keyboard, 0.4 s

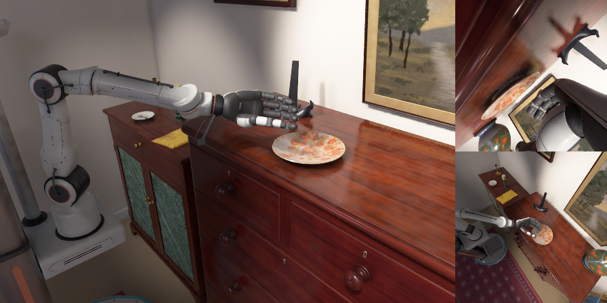R 141 425 988, 82 0 -57, 54 34 77, 61, tips 21 25 177, 30 108 178, 5 108 178, -18 108 173, -39 111 155. Camera 1753, -3 46 89, 100 6 0

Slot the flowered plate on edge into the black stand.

> d62 r4 w25 i17 e13 j4 z9 thumb 0 -5 0 index 0 4 0 middle 0 5 0 ring 0 5 0 little 0 5 0
